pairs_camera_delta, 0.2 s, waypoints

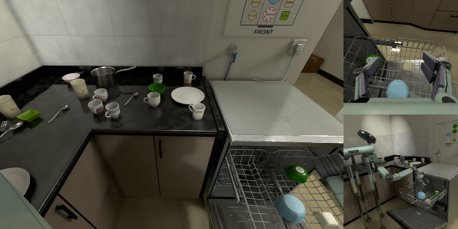R 646 275 552, 72 49 48, 9 63 -77, 100. Base. Head 32 39. Camera 1345, 0 -78 -63

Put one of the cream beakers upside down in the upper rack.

position x=-33 y=-50 z=-2 rotation rx=+0.0 ry=-3.6 rz=-3.5 | base forward=+0 left=+0 turn_left=+0.0
